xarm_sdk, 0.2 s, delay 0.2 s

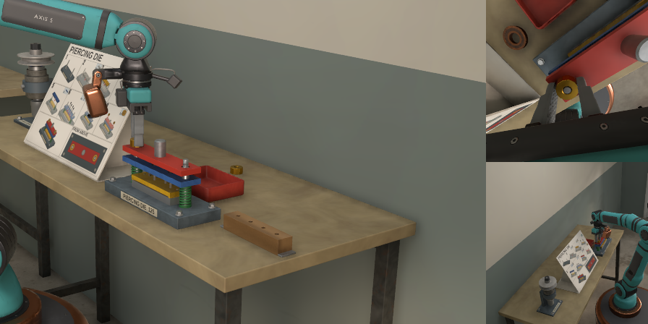R 320 -251 127, 0 0 -100, -51 -86 0, 29. Base. Camera -795 -1626 590, 70 66 -28, 69 -72 3
arm.set_servo_cartesian([320.0, -250.7, 127.3, 179.8, -0.2, -30.5])
arm.set_gripper_position(225)
base.move(0.0, 0.0, 0.0)

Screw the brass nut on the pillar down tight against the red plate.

arm.set_servo_cartesian([318.9, -249.7, 127.9, 179.8, 0.1, -25.6])
arm.set_gripper_position(1)
base.move(0.1, 0.0, 0.0)
